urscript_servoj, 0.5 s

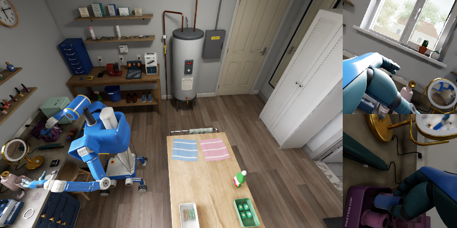R joints 71 58 -66 109 -138 67 -162, 650 -144 50, 40 -42 -81, 72 69 -1, 21, tips 15 27 124, 21 60 125, 4 65 125. L joints -22 32 64 136 97 -57 44, 364 420 225, 66 -71 -24, -75 -58 -32, 96, tips 15 12 123, 21 -106 124, 4 -106 125. Torso joints 505. Base. Camera -588 953 1280, -5 -71 -70, -100 9 -1
servoj([1.2346, 1.0047, -1.1462, 1.8985, -2.4057, 1.1654, -2.8196]) # right
rq_move(200) # right
set_thumb([0.015, 0.027, 0.124]) # right
set_index([0.021, 0.060, 0.125]) # right
set_middle([0.004, 0.065, 0.125]) # right
servoj([-0.3791, 0.5646, 1.1186, 2.3757, 1.6959, -0.9948, 0.7661]) # left
rq_move(0) # left
set_thumb([0.015, 0.012, 0.123]) # left
set_index([0.021, -0.106, 0.124]) # left
set_middle([0.004, -0.106, 0.125]) # left
set_torso([0.505])
set_base([0.000, 0.000, 0.0000])

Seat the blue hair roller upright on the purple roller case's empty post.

servoj([1.2342, 0.9971, -1.2364, 1.8874, -2.4667, 1.1062, -2.7515]) # right
rq_move(241) # right
set_thumb([0.015, 0.036, 0.122]) # right
set_index([0.021, 0.057, 0.124]) # right
set_middle([0.005, 0.060, 0.123]) # right
servoj([-0.3798, 0.5598, 1.1164, 2.3757, 1.6961, -0.9946, 0.7606]) # left
set_torso([0.507])
set_base([0.000, 0.000, 0.0002])
